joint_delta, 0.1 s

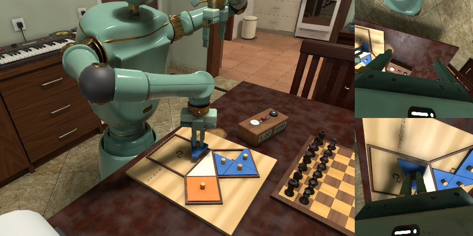R joints 115 30 -109 106 -112 88 -71, 504 -115 61, 1 0 -100, 87 50 1, 12. L joints 128 51 -70 127 -108 140 -148, 358 202 302, 0 0 -100, 0 100 0, 110. Torso joints 190. Base. Camera 869 -690 592, -52 66 -54, 79 61 -1

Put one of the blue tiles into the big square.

R497499499498498497500488 B500500500
